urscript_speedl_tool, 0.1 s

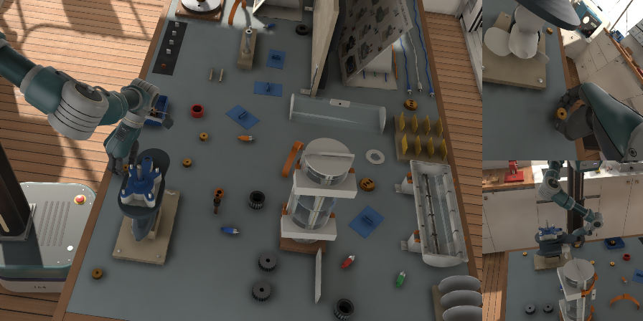R -225 1150 870, 1 100 -1, -57 -1 -82, 18, tips 16 33 122, 23 66 124, 6 67 124, -10 40 62, -21 39 56. Camera 1163, 7 78 62, 100 -9 0

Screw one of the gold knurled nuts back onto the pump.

speedl(in_tool([0.008, 0.001, -0.136, 0.00, -0.01, 0.04]), a=5)
rq_move(247)
set_thumb([0.006, 0.016, 0.001])
set_index([-0.001, -0.009, 0.009])
set_middle([0.000, 0.000, 0.000])
set_ring([0.000, -0.002, -0.017])
set_little([0.000, 0.000, 0.000])
